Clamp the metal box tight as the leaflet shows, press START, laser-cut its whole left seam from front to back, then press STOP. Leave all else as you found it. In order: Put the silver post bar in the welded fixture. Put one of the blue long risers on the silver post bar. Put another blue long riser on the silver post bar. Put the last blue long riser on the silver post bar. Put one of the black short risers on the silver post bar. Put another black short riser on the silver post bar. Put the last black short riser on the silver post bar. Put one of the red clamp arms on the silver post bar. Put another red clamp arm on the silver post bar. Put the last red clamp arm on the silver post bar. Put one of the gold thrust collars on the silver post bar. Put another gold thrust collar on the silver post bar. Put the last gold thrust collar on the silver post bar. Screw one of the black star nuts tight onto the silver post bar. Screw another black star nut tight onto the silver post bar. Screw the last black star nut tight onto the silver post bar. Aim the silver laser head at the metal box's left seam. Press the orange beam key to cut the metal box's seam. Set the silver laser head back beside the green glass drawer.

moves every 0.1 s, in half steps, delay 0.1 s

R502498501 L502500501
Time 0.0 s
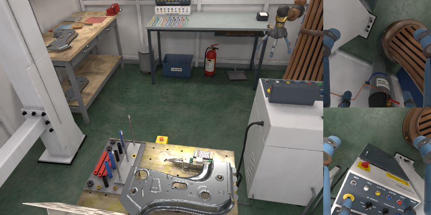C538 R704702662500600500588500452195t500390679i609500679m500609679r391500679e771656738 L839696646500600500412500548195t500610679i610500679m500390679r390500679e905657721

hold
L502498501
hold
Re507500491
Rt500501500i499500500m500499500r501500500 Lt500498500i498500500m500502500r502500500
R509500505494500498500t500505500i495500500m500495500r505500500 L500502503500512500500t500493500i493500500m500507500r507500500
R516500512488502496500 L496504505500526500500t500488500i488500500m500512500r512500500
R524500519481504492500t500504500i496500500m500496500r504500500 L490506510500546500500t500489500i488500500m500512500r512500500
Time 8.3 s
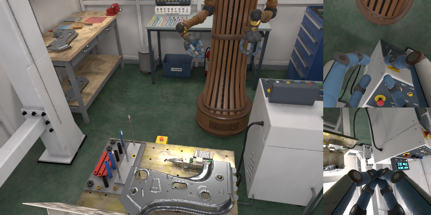C538 R560703653548557434574433495002t500489680i511500681m500511681r489500681e591654778 L654705662500600500549500587049t500535679i535500679m500466679r465500679e712657744

Ri491499495r509499495 B509469507
Rm501491495 B508474506
B507478505
Rt500506497 B505482505
B504487504
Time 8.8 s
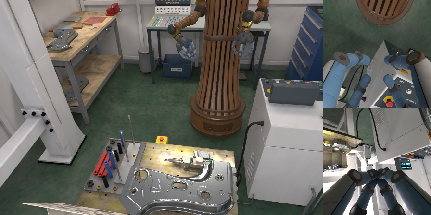C538 R547703648550557435574433497002t500489680i511500681m500511681r489500681e576654775 L641705660500600500547500588049t500535679i535500679m500466679r465500679e698657744

Rr508499495 B502491502
Rt500505496
Ri492499495r508500495 B501498500
Rm500492495 B503496500
B505492500
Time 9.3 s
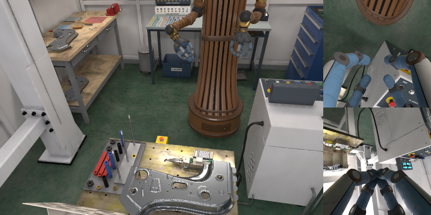C538 R544703647550557435574433498003t500488680i511499680m500510681r489499681e573654774 L638705659500600500546500589049t500535679i535500679m500466679r465500679e695657743

Ri492499496r508500496 B507488500
Rm501493496 B510484500
B513480500
Rr507499496 B515477500
B517474500
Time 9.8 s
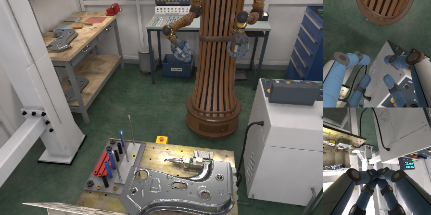C538 R535703643550557435574433498003t500488679i511499680m500511680r489499680e563654769 L630705655500600500546500589049t500535679i535500679m500466679r465500679e685657738

Rt500505497i493498496r507500496 B519470500
B521466500
B523463500
Ri493499496 B526460500
Rt500505497m501494496 B528457500
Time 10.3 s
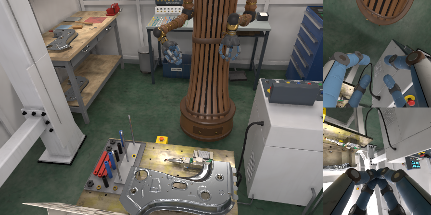C538 R516703634550557435574433498003t500488679i511499680m501510680r489499680e542654759 L610705646500600500546500589049t500535679i535500679m500466679r465500679e665657729

B529455500
Rr506500496 B530452500
B532449500
B534447500
Rt500504497i494500496 B535445499
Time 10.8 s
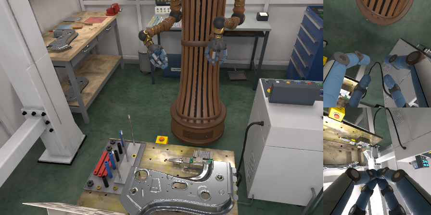C538 R487703621550557435574433498003t500488679i511499680m501511680r489499680e513654746 L582705633500600500546500589049t500535679i535500679m500466679r465500679e636657715

B536443499
B537442500
Rt500504498m500494497 B538441500
B539439500
Rt500501500i498499500m500499500r501500500 B539438500
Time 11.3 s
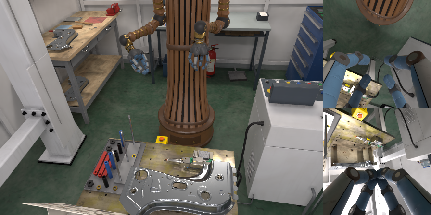C538 R453703605550557435574433498004t500487679i511499679m501511680r489499680e479654729 L547705616500600500546500589049t500535679i535500679m500466679r465500679e601657699

Rm500499499 B539438500
Rm500499499 B540438499
B540437499
Rt500503499 B540437500
Rt500501499m500500499 B539438500
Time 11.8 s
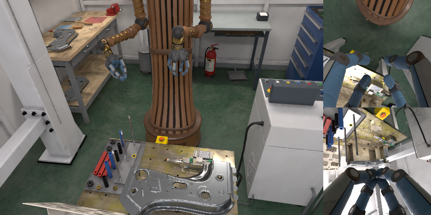C538 R415703587550557435574433497006t500486680i512498681m501512680r488499680e441654712 L510706599500600500546500589049t500535679i535500679m500466679r465500679e564657681

Rt500501497i496499496m500497496r504500496 B539439500
Ri495499496r505500496 B539439500
Rm500496497 B538440500
B537442499
B536444499
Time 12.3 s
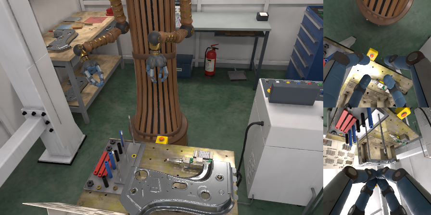C538 R379703571550557435574433497006t500486678i511498679m501511678r489499679e406654696 L474706582500600500546500589049t500535679i535500679m500466679r465500679e528657665

B535445500
B534447500
B532449500
B531452500
B529454500
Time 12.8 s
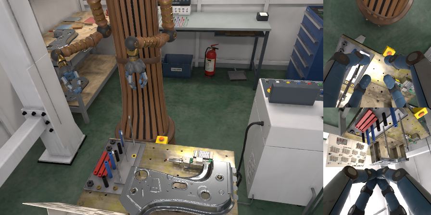C538 R347703556550557435574433497006t500486678i511498679m501511678r489499679e375654681 L442706567500600500546500589049t500535679i535500679m500466679r465500679e497657650

B527457500
B525460500
B524463500
B522466500
B519469500
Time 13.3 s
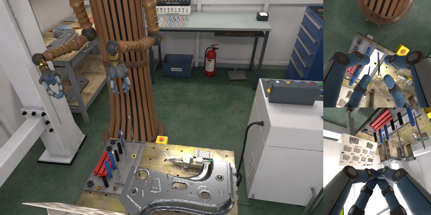C538 R323703545550557435574433497006t500486678i511498679m501511678r489499679e352654671 L418705556500600500546500589049t500535679i535500679m500466679r465500679e474657639

Rm500496499r504501498 B517473499
B515477500
B513481500
B510484500
B507488500
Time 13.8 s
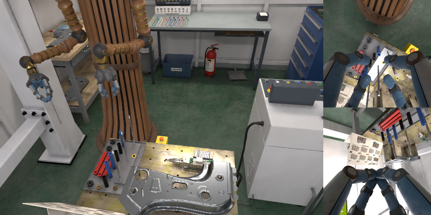C538 R309703538550557435574433497006t500486678i511498679m501511678r489499679e338654665 L403705550500600500547500589049t500535679i535500679m500466679r465500679e461657633

B505492500
B503496500
hold
hold
hold
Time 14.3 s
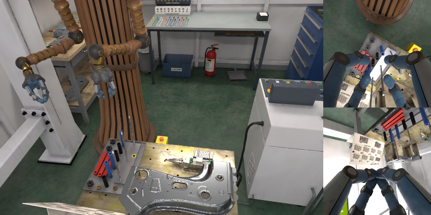C538 R306703537550557435574433497006t500485678i511498679m501511678r489499679e336654663 L400705548500600500547500589049t500535679i535500679m500466679r465500679e458657632

hold
Rm499496498
hold
Ri496501498r505501498
hold
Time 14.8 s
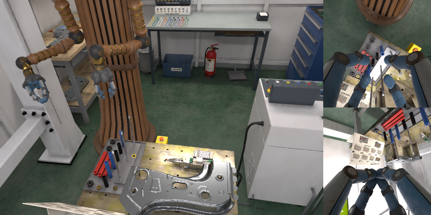C538 R306703537550557435574433497006t500485678i511498679m501511678r489499679e336654663 L400706548500600500547500589049t500535679i535500679m500466679r465500679e458657632

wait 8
Rr504501497
hold
Rm500497498
hold
hold
hold
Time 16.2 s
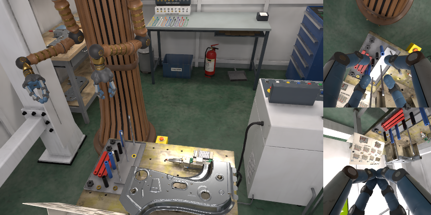C538 R306703537550557435574433497006t500486678i511498679m501511678r489499678e336654663 L400705548500600500546500589049t500535679i535500679m500466679r465500679e458657632

L497498500
L494498498499498502500
L491498495500496503500
L487496494499496504500
L483496492499494504500e485502496
L482496491499494504500e482502496
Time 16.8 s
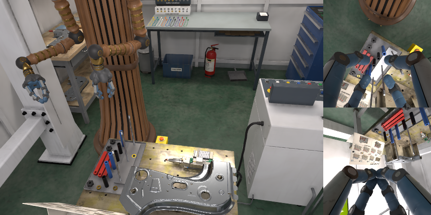C538 R306703537550557435574433497006t500486678i511498679m501511678r489499678e336654663 L397705547498600499544502590049t500535679i535500679m500466679r465500679e456658631

Ri496500497 L479494488498492506500e483502492
L476492486499492507500e484502488
Ri496500498 L475492483499492507500e483502486
Ri496500498m499496498 L476492479499490507500e481502485
L473490476498488509500e481504482
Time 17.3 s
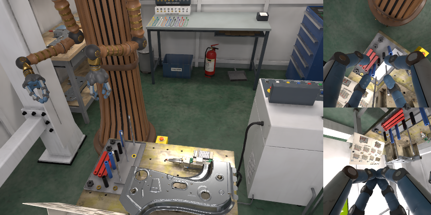C538 R306703537550557435574433497006t500486678i511498679m501511678r489499678e336654663 L391704542492600499537504593049t500535679i535500679m500466679r465500679e451658627

L471488472497488508500e482504481
L471488472497488508500e482502478
L472486468497488510500e482500478
L475486465497486510500e481500475
L475484460497486510500e484502472
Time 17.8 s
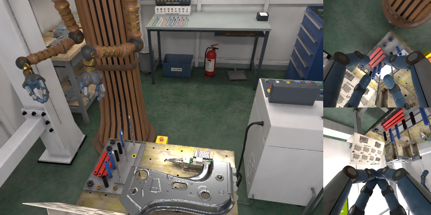C538 R306703537550557435574433497006t500486678i511498679m501511678r489499678e336654663 L382700533485599495525508597049t500535679i535500679m500466679r465500679e446659621

L477482459497486510500e485502468
L481482457497484508500e488500467
L483482454497484508500e490498464
L484482452497484508500e493498464
L490482451497484508500
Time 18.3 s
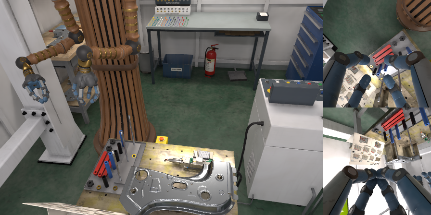C538 R306703537550557435574433497006t500486678i511498679m501511678r489499678e336654663 L376696520479597490509512599049t500535679i535500679m500466679r465500679e442659611

L494482449497484508500
L497484449497484508500
L503484448497482508500
L510484449495482506500e511496463
L514488450496482505500e518496461
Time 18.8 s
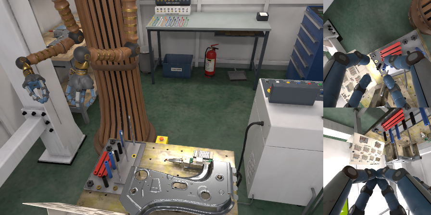C538 R306703537550557435574433497006t500486678i511498679m501511678r489499678e336654664 L374692506475596484493514599049t500535679i535500679m500466679r465500679e443658601

L520488442496480505500e523494455
L524490440498480506500e526492451
L525492449499482504500e525492459
L521492458500482503500e527490460
Rt500502499 L519494464500482503500e534488458
